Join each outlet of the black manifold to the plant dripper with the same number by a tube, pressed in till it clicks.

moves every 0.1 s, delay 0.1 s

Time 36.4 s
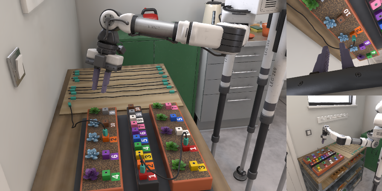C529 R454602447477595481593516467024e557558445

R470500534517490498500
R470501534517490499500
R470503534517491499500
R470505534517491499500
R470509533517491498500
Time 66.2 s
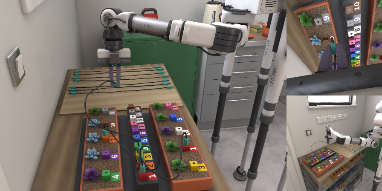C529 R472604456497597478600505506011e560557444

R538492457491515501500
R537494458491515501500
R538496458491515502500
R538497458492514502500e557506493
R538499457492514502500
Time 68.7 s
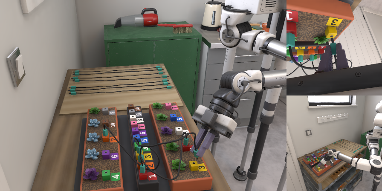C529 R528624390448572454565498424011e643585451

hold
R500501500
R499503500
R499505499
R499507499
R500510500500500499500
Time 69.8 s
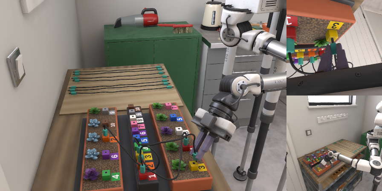C529 R528627390447570453564497424011e643588451

R498504497500500500500
hold
hold
hold
hold
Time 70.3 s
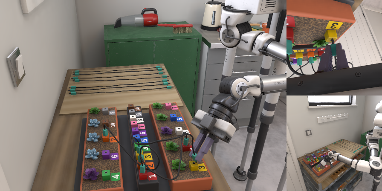C529 R528627389447570452564497424011e643588451

hold
R500500501
R500498501500500501500
R499496500497501505500
R499496500495501509500
R499498500493501512500
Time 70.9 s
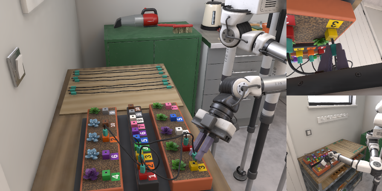C529 R527626390442565451564498423011e645591453

R499498500492501513500
R499498500493502511500
R499498500495501508500
R500499500
R500500500499500502500
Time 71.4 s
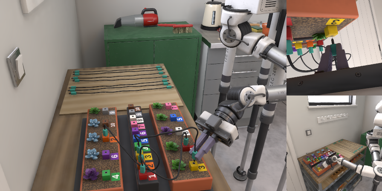C529 R527625390432549446563501422011e649602460

hold
hold
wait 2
R500502500
R499505499
R499509499500500499500
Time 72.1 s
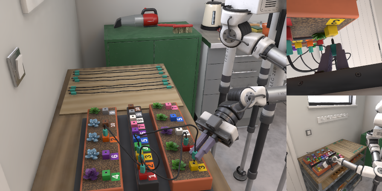C529 R527625390431549446563502422011e649603460

R500512500501500499500e498507502
R500515500501500499500e498508502
R500522500502500498500e497508501
R500526500503500497500e497507500
R500529500504500496500
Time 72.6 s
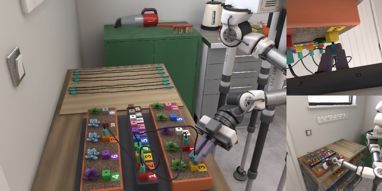C529 R527629390431548445563501422011e648606461

R500527500
hold
R498503498500500500500
hold
R498503498501500499500
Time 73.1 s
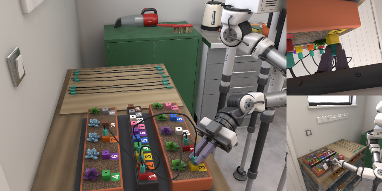C529 R527630390430546445562501422011e649608462

hold
hold
R499503498
R499502499
R500502500
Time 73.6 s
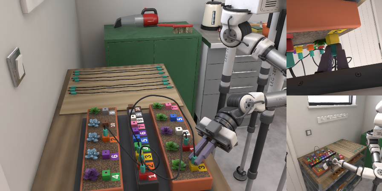C529 R527630389430547445562501422011e649607462

R500501500
hold
hold
hold
hold
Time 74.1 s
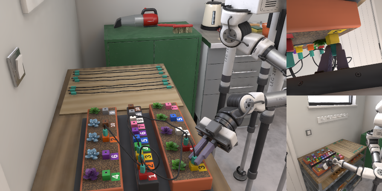C529 R527630389430547445562501422011e649607462

hold
hold
hold
hold
R500501500500500500513
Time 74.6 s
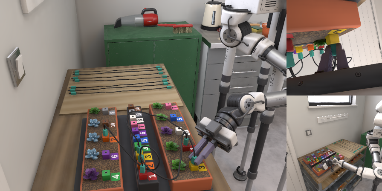C529 R527630389430547445562501422011e649607462

hold
hold
hold
hold
hold
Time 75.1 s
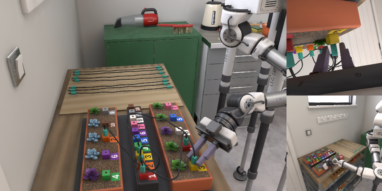C529 R527630389430546445562501422024e649607462

hold
Re500492497
Re502484495
Re503479494
R501499501e503479495
R504495503e506480498
R508486507501500499500e508476500
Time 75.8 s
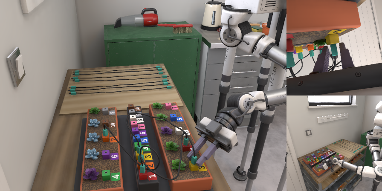C529 R527630390430547445562501422024e650600460

R512475511502501496500e513459501
R512464514503502492500e510434498
R510457517505502488500
R503456524506503485500
R497460533507504483500
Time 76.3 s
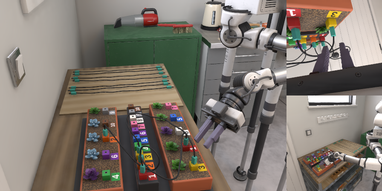C529 R533613397436558450561497420024e653565460

R494470542508504482500
R491480550508504482500e480455499
R490489556508504482500e480484489
R490495558508504482500e477497483
R490498559508504482500e471501479
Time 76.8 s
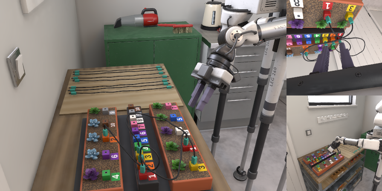C529 R530601422457582463552489416024e643545457

R490499559508504482500e464500477
R490500559508504482500e458502475
R490501559508504482500e451506473
R490502559508504482500e446500477
R490503560508504482500e440497481
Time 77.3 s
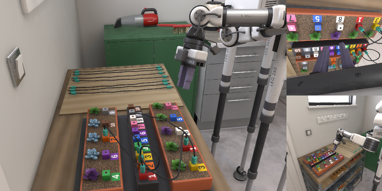C529 R526601452484596477542485410024e621545446

R490504560508504482500e435500484
R490505559508504482500e433498490
R491506558508503482500
R491507558508503482500
R491509558508504482500
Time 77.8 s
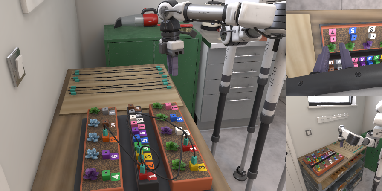C529 R522603480512599488531485406024e593543442

R491513557508504482500
R492516556508504482500
R492520554508504483500e436515518
R493524552508504483500e440516522
R493528549508503483500e443521525
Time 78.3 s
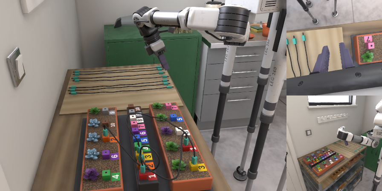C529 R518611513547588500519490402024e551548451

R494532546508503482500e447533524
R496535543508503482500e452540525
R498537537507503484500
R502537529506503488500
R504532519504502492500
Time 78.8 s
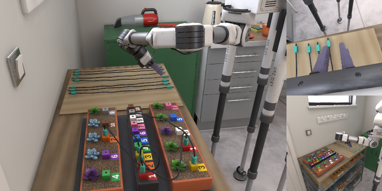C529 R516629535572569506511497401024e528568464

R504522510502501496500
R503513504
R501505501501500500500
hold
hold
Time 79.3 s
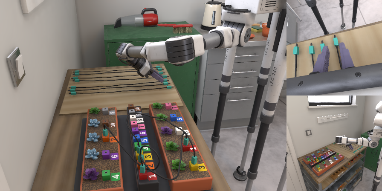C529 R518637539577564507509500400024e525574465

hold
R506505499
R512511499500499500500
R517518500
R519522500e505507495
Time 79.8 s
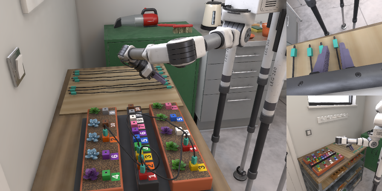C529 R521640539576564508510501400024e526575464

R515518500e503505497
R509511501e502505498
R504505501
hold
hold
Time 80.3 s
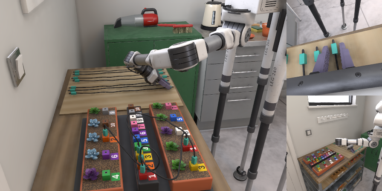C529 R526647539576564508510500400024e528578463

R500500500500499500476
hold
hold
hold
hold
hold
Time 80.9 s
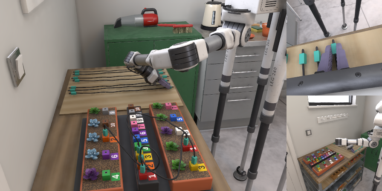C529 R527647539576564509511500401011e528578462

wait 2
R499493499499500502500
R498484496498499505500
R496473490496498509500
R494465483495496511500
R492460476494496513500
R491460469494496513500e533454483
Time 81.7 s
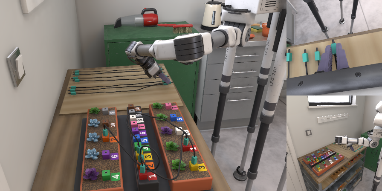C529 R525637535568573507514497401011e533568458

R490461464494496514500
R489463462494495514500
R488465460494495514500
R488468457493496514500
R487472454493496514500e540492485
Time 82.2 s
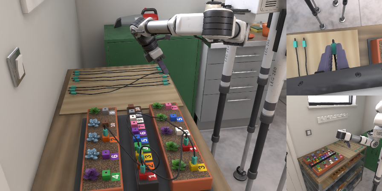C529 R519617517546589504524492403011e553547450

R487476452493496514500e539501485
R486481450494496514500e538498489
R485484448493496514500
R485486447493495515500
R485490446493495515500
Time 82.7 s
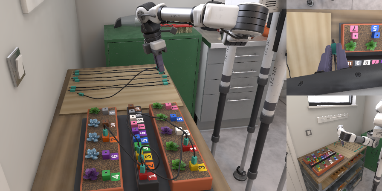C529 R510604488519598495535488407011e578543443

R485493445494496514500
R484496445494496514500
R485498445493496515500
R485499445493495515500
R485500445493495515500
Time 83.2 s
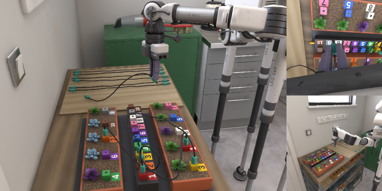C529 R502601459493599485546489412011e593547440

R484502445493495515500
R484504445493496515500
R485506445493496515500
R485512447493496515500
R486518451494496515500
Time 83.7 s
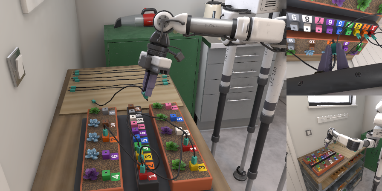C529 R493603430470591472556493417011e602556438

R488528460494496515500
R490536468494496514500
R493539480495496511500
R495536489496497508500
R497527497498499505500
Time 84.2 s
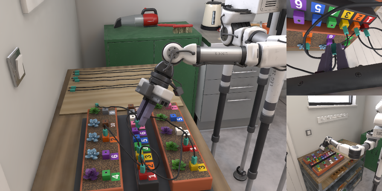C529 R488616414453580462562499422011e607568437

R499516500
R500507501
hold
hold
hold
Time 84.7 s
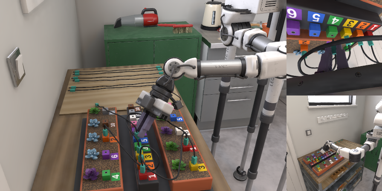C529 R488624413450577460563500422011e608573437

hold
R500503501
R500506501
R501508501
R501510500
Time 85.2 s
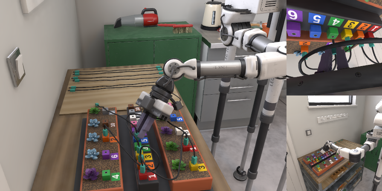C529 R488626413450577460563500422011e608574437

R500514500501500499500
R499518500
R499524500502500498500
R499528500503500497500
R499527500
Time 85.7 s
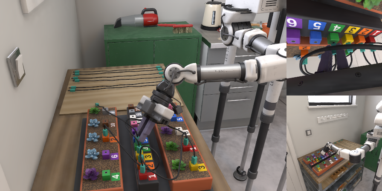C529 R488630413450576459563500422011e608577437

R499525500
R499520500503500496500
R499514500502500497500
R499506500502500498500e498501499
R499499500501500499500e499499499
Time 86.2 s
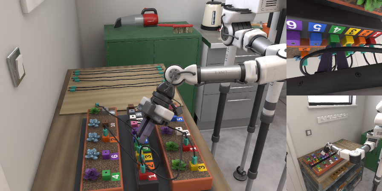C529 R488630413449576459563500422011e608577437

R499498500e500498500
Re498498499
hold
hold
R499498500499500500513
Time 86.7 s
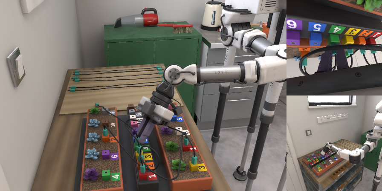C529 R488630413450577460563500422011e608577437

hold
hold
hold
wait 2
R501499501
R503496503
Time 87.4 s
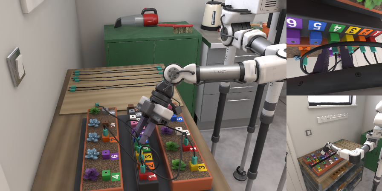C529 R488629413450577459563500422024e608576437

R507491506501500500500
R510482508503498500500
R512473510505496499500
R509465512508493498500
R503462514511490498500
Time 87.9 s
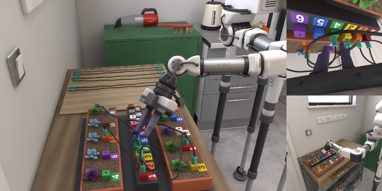C529 R492622416452578461565502424024e611572437

R495463518513488497500e480479499
R488468523515487497500
R482475530515487497500
R478482534515487497500
R474489537514487497500
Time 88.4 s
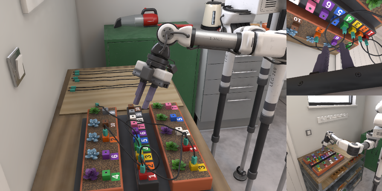C529 R489604427463589472580514442024e601561437

R473494538514487497500
R473497539515487497500
R473498539515487497500
R472500540514487497500
R472502540514487497500
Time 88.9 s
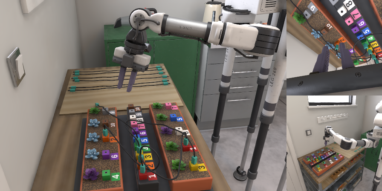C529 R474601449475596491593521470024e575557439

R473503540515487498500
R473504539515487498500
R473507539515487497500
R473511538515487497500
R474516537514487498500
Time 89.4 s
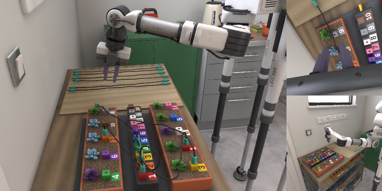C529 R461603468481598510598520496024e560560443

R475520535514487498500
R478526532515487497500
R480531528515488497500
R482535525514488498500
R485537522514487498500
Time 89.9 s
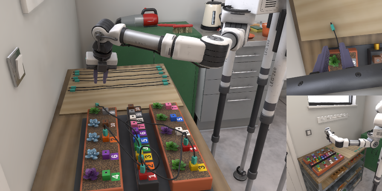C529 R448616487482593533596510526024e546574448

R488538518512489498500
R491535513509492498500
R495527508505495499500
R498517504503497500500
R499508501
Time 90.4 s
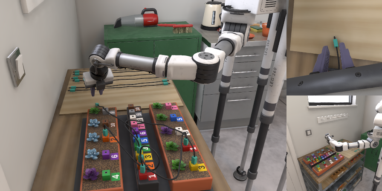C529 R443633495479587545591501541024e545586450

hold
hold
hold
R499506502
R498514503
R497523506500500501500
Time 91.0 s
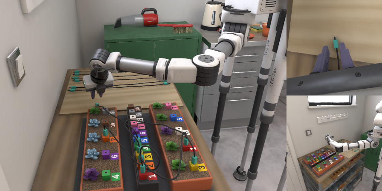C529 R443636496478587545591501542024e544587450

R497526506
R498521506
R498513503
R499506502
hold
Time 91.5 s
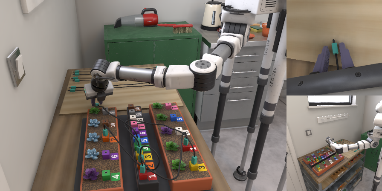C529 R442646498478586545591502542024e543592451

hold
R500500500500500500476
hold
hold
hold
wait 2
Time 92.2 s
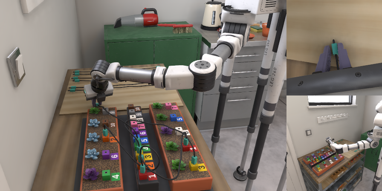C529 R442646498478586545591502542011e543592451

hold
hold
R500491499498501500500
R501481496495502499500
R503468491492503498500
R504458485489504497500
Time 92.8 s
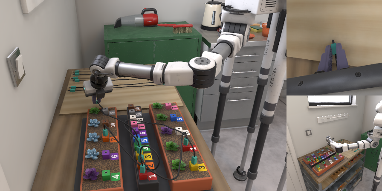C529 R442641497479589542592503540011e543589451

R506451478487504497500
R507450472487504497500
R508452466487504496500
R509456462486505496500
R510463456486505496500
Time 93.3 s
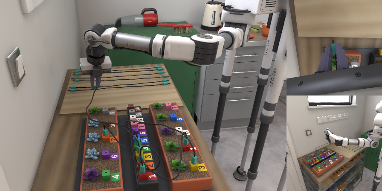C529 R445616483486597521595506532011e542569451

R512469450486504497500
R513476446486504497500
R513482444486505496500
R513488442486505496500
R513492440486504497500
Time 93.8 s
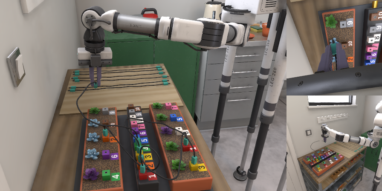C529 R452602452494600495598507520011e546554452

R513495440486504497500
R513497440486505497500
R513498440486505496500
R514500440486504497500
R513502440486504497500
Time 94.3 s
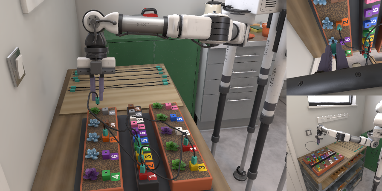C529 R458601421498596471599506511011e549552450

R513504440486504497500
R512509442486505497500
R512515445486505497500
R510525452486505497500
R507534461486504497500
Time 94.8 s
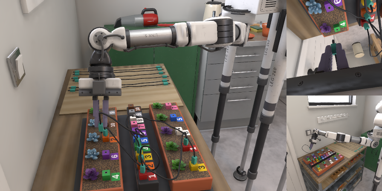C529 R464608391499586448600502501011e552556448

R504539474489504498500
R502539486492503498500
R500529495495501499500
R499518499
R500508500
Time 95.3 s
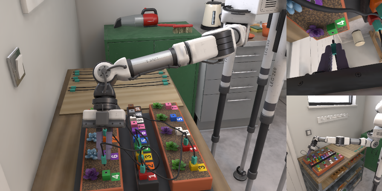C529 R465623383499578437600499497011e552562446

hold
hold
hold
hold
hold
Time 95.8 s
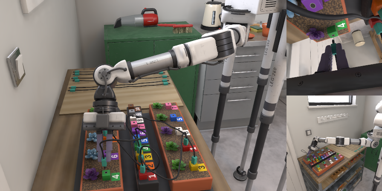C529 R466624383499578438600499497011e552563446

hold
hold
R500502500
R501505499
R501508499
R501509499
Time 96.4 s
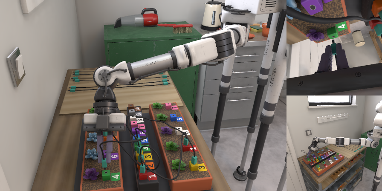C529 R466626383499578438600499497011e552564446

R501512499
R501515499501501500500
R500520501502501500500
R499526500503500500500
R499530500504500499500
